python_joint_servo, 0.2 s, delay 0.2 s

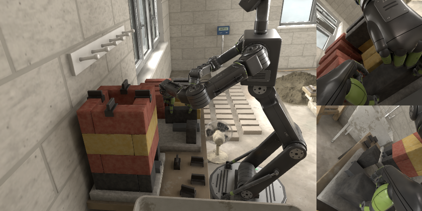R joints 50 21 -76 105 56 -56 -28, 383 78 138, 26 6 -96, -16 99 2, 32, tips 15 14 124, 16 78 126, 7 45 63, -10 43 56, -22 42 51. L joints 62 38 -78 87 92 -53 -43, 491 96 138, 1 0 -100, -16 99 0, 32, tips 16 -15 125, 15 -78 125, 7 -45 63, -10 -42 56, -22 -42 51. Torso joints 459. Base. Camera 119 1354 813, 31 -84 -44, -95 -31 -7
right.servo_j([0.880, 0.371, -1.326, 1.830, 0.984, -0.978, -0.495])
right.gripper.move(0.032)
right.move_thumb(0.015, 0.014, 0.124)
right.move_index(0.016, 0.078, 0.126)
right.move_middle(0.007, 0.045, 0.063)
right.move_ring(-0.010, 0.043, 0.056)
right.move_little(-0.022, 0.042, 0.051)
left.servo_j([1.084, 0.672, -1.364, 1.517, 1.608, -0.921, -0.743])
left.gripper.move(0.032)
left.move_thumb(0.016, -0.015, 0.125)
left.move_index(0.015, -0.078, 0.125)
left.move_middle(0.007, -0.045, 0.063)
left.move_ring(-0.010, -0.042, 0.056)
left.move_little(-0.022, -0.042, 0.051)
torso.move(0.459)
base.move(0.000, 0.000, 0.000)

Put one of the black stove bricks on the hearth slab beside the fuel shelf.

right.servo_j([0.860, 0.384, -1.332, 1.840, 0.957, -0.954, -0.497])
right.gripper.move(0.017)
right.move_thumb(0.019, 0.046, 0.117)
right.move_index(0.019, 0.047, 0.117)
right.move_middle(0.007, 0.045, 0.064)
right.move_ring(-0.010, 0.042, 0.056)
right.move_little(-0.021, 0.042, 0.051)
left.servo_j([1.077, 0.674, -1.370, 1.533, 1.581, -0.902, -0.729])
left.gripper.move(0.017)
left.move_thumb(0.016, -0.046, 0.117)
left.move_index(0.019, -0.048, 0.117)
left.move_ring(-0.010, -0.043, 0.056)
left.move_little(-0.021, -0.042, 0.051)
